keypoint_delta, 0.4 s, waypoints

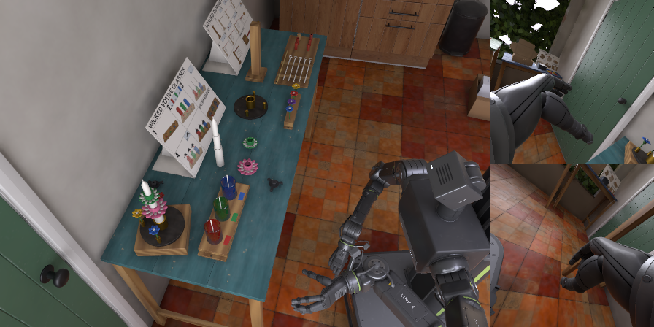R 321 1611 666, -6 98 -18, -56 -19 -81, 17, tips 13 19 104, 13 60 106, 5 37 62, -8 34 56, -18 33 50. L 98 1016 380, -92 26 30, 36 21 91, 81, tips 13 10 103, 18 -89 104, 3 -89 105, -11 -90 102, -24 -88 86. Base. Camera 2066, -4 78 62, 100 5 0

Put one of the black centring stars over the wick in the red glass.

R625596478413486536441491533t500501500i500500500m500500500l500500499 L500500500500501500500500500 B500500500
